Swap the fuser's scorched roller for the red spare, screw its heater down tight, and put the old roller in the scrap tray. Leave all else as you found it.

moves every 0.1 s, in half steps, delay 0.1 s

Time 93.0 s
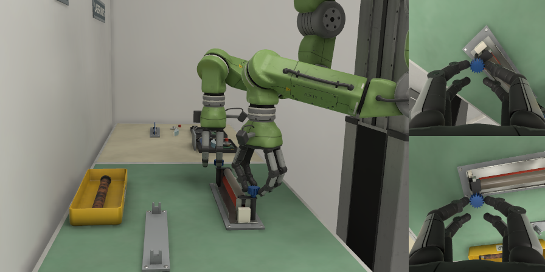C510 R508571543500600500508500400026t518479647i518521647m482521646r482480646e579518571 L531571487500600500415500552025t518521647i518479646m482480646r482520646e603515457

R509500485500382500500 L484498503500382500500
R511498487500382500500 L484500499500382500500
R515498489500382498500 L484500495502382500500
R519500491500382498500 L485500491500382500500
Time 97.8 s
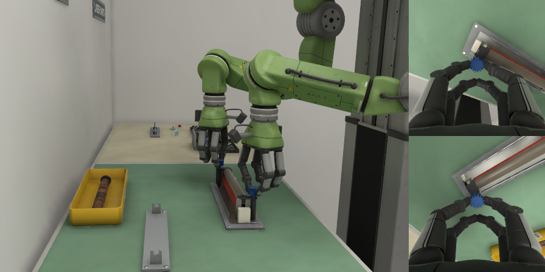C510 R509571545500600500458500409017t518484646i518517647m482505642r482495642e580518571 L533571486501600500452500587017t519516646i518483646m482495642r482505642e604513457

R504498506500552500500 L501498490500552502500i502539477
R504498506500554500500 L501498490500552500500i502539477
R506498506500554500500 L499498490500552500500i502539477
R506498506500552500500 L499498490500552502500i502539477
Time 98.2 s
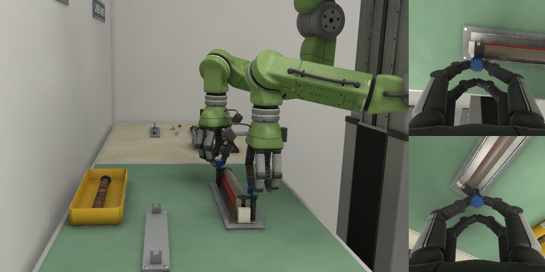C510 R510571546500600500426500433017t518484646i518517647m482505642r482495642e581519571 L534571484501600500489500599017t519516646i518483646m482495642r482505642e605512457

R504498504500542500500 L499498492500542502500i502539477
R502498502502528498500e502498500 L496498494500528500500i502538477e502508502
R502498502500520498500 L496498496500520500500i502539477
R498500500498492500500 L500500502500492500500i502538477e500496498
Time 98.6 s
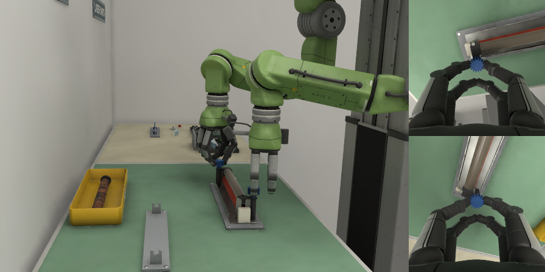C510 R511571547500600500410500456017t517484646i518517647m482505642r482495642e583518572 L534571483500600500518500598016t520516646i518483646m482495642r482505642e606512458

Re502502500 Li502538477e500490496
Ri499460475 Li502539477
Li503539477
Li503539477
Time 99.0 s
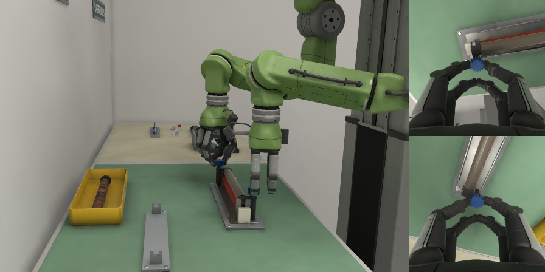C510 R511571547500600499414500450017t518484646i518517647m482505642r482495642e583518571 L534571483500600500511500599017t519516646i518483646m482495642r482505642e606511458

R502498502502512500500 L498500498500512500500i503539477
R504498504502532500500i499460476 L496498494500532502500i503539477
R504498504500546500500 L497498492500546502500i503539477
R506498504500552500500 L495498492500552500500i503538477
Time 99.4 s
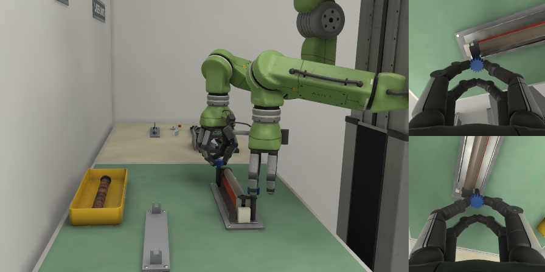C510 R511571547500600500407500463017t517484646i518517647m482505642r482495642e583519572 L534571482500600500525500597016t520516646i518484646m482495642r482505642e607511458

R504498504500542500500 L494498494500540500500i503538477
R502498502500522500500i499460476 L496498498500520502500i503538477
Ri499460476 Li503538477
Ri498460475 Lt497472485i504538477
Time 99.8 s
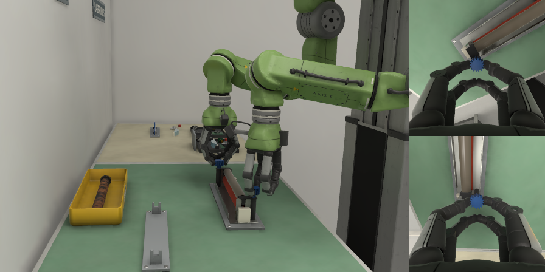C510 R512571547500600500401500485017t517484646i518517647m482505642r482495642e584519572 L534571481500600500546500589016t520516646i518483646m482495642r482505642e607510459

Ri498460475 Li504538477
Rt501515494i499478490m500487493r500513493 Lt499485494i502521491m500513493r500487493
Rt500501500i500499500m500499500r500501500 Lt501500500i500501500m500501500r500499500
Rt500499500i500501500m500501500r500499500 Lt501501500i500499500m500499500r500501500
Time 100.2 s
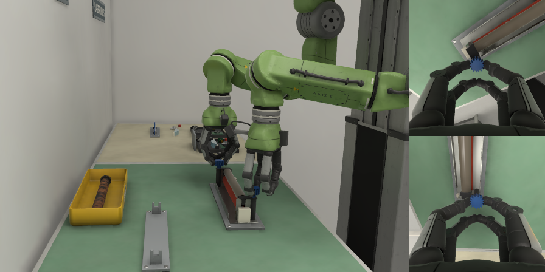C510 R512571547500600500401500485018t516483647i518517647m482506642r482495642e584518572 L533571481500600500546500589018t520517647i518483646m482494642r482506642e607510459

Rt500499500i500501500m500501500r500499500 Lt500501500i500499500m500499500r500501500
Rt500499499i500501499m500501499r500499499 Lt500501499i500498499m500499499r500501499
Rt500498500i500502500m500502500r500498500 Lt500502500i500498500m500498500r500502500
R500500500t501492499i500507500m500511502r500488502 L500500500t499507499i500493500m500488502r500512502
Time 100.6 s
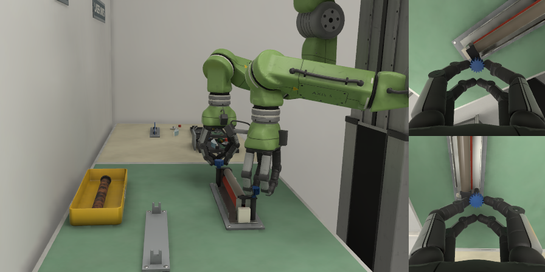C510 R512571547500600500401500486023t516481647i518519647m482508642r482493642e584518572 L533571481499600500546500589023t520519647i518481646m482492642r482508642e607510459

Rt502493499i500506500m500514503r500486503 Lt499506500m500486503r500514503
Rt502496500i500504500m500513503r500487503 Lt499503500i500496500m500487503r500513503
Rt501500500m500508502r500491502 Lt499500500m500492502r500508502
R500492500t500498501i500503500m500508502r500492502 L500492500t499503500i500497500m500492501r500508501
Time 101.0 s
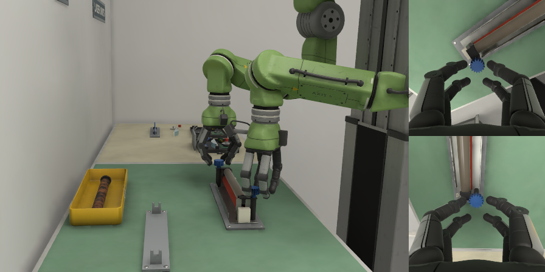C510 R512571547500600500401500486035t518474646i518525647m482522645r482478646e584519572 L533571481499600500547500589034t519525646i518475646m482478645r482522645e607510459

R500478500t500498500r500494501 L500478500m500494501r500506501
R502458500500488500500 L500458500500490500500
R502438500500470500500 L502438500500470500500
R502434500500460500500 L502432500500460500500
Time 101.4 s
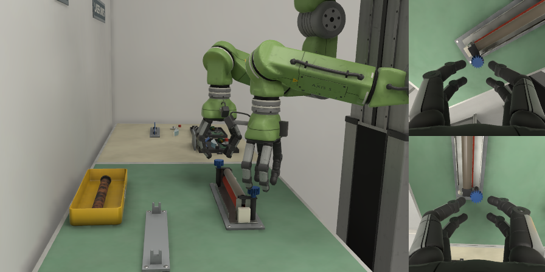C510 R512564547500600500402500479039t518472647i518528647m482527647r482473647e583518572 L533564481499600500541500591040t519528646i518472646m482473646r482527646e607509459

R500444500500464500500 L502444500500464498500
R500464500502474500500 L500464502500474498500
L500484500
R500498500500498498500
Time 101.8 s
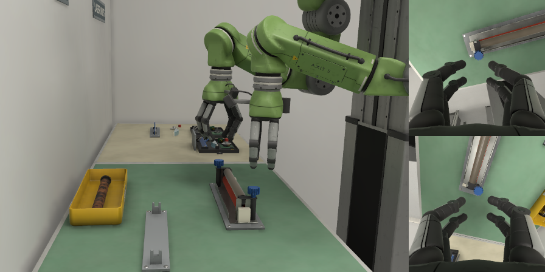C510 R512554547499600501410499457040t518472647i518528647m482528647r482472647e581515571 L533554481500600501518500598040t518528646i518472646m482472646r482528646e605507459

hold
hold
R500500500
hold
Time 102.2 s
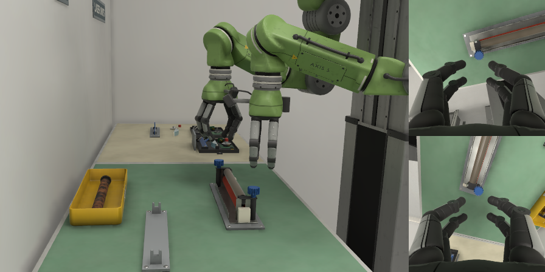C510 R512554547500600500410500457040t518472647i518528647m482528647r482472647e581515571 L533554481500600500519500598040t518528646i518472646m482472646r482528646e605507459

hold
hold
hold
hold
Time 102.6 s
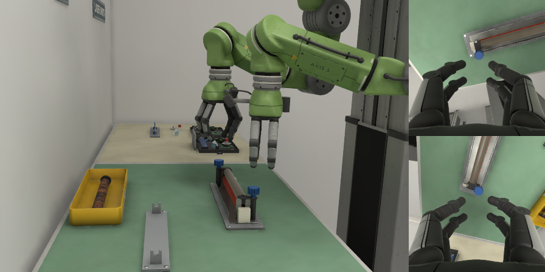C510 R512554547500600500410500457040t518472647i518528647m482528647r482472647e581515571 L533554481500600500519500598040t518528646i518472646m482472646r482528646e605507459

hold
hold
hold
hold
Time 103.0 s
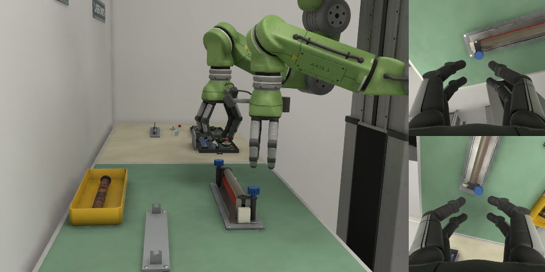C510 R512554547500600500410500457040t518472647i518528647m482528647r482472647e581515571 L533554481500600500519500598040t518528646i518472646m482472646r482528646e605507459

done
